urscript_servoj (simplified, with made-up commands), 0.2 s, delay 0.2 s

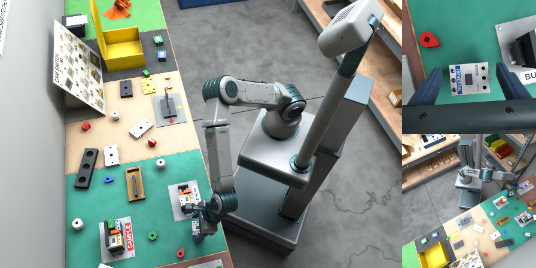R joints -46 53 57 100 101 -62 107, 189 570 73, 34 20 -92, 50 -86 0, 73. Torso joints 534. Base. Camera -8 943 1263, 25 -52 -82, -90 -44 0
servoj([-0.8078, 0.9245, 0.9863, 1.7416, 1.7598, -1.0739, 1.8652])
rq_move(85)
set_torso([0.534])
set_base([0.000, 0.000, 0.0000])

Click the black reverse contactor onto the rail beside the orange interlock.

servoj([-0.8243, 0.9539, 0.9561, 1.7471, 1.7229, -1.0497, 1.8991])
set_base([0.000, 0.000, -0.0002])
